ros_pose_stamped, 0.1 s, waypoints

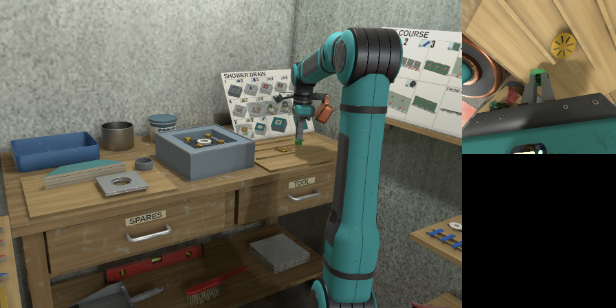R 592 -294 88, 0 0 -100, 86 -51 0, 10. Camera -466 682 517, 79 -51 -34, -53 -85 3
pose: {position: {x: 0.5916, y: -0.2945, z: 0.0882}, orientation: {x: -0.870, y: -0.494, z: 0.001, w: 0.000}}
gripper: {position: 0.0102}

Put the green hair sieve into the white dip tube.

pose: {position: {x: 0.6408, y: -0.1600, z: 0.1382}, orientation: {x: -0.867, y: -0.498, z: 0.002, w: 0.000}}
gripper: {position: 0.0000}
